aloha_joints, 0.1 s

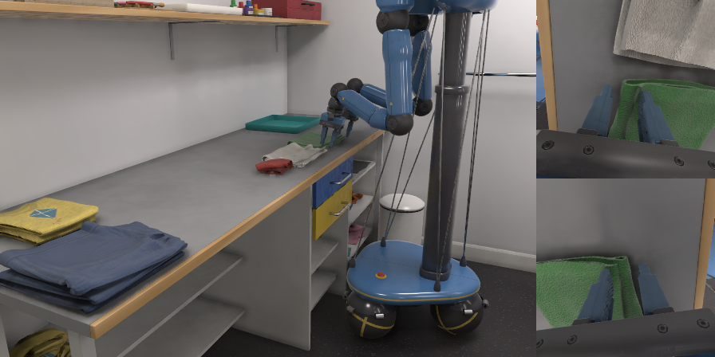R joints -26 -14 128 -5 -102 -66, 354 -104 836, 21 0 -98, -98 -1 -21, 34. L joints -24 -15 128 -5 -102 -67, 353 114 835, 21 1 -98, 98 0 21, 34. Torso joints 660. Base. Camera -326 1975 1273, 44 -85 -29, -89 -46 -2
[-0.428, -0.265, 2.235, -0.095, -1.776, -1.176, 0.36, -0.459, -0.251, 2.227, -0.095, -1.783, -1.149, 0.36, 0.660, 0.000, 0.000, 0.000]

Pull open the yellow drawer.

[-0.466, -0.322, 2.280, -0.114, -1.744, -1.140, 0.36, -0.500, -0.307, 2.272, -0.115, -1.753, -1.112, 0.36, 0.660, 0.000, 0.000, 0.000]
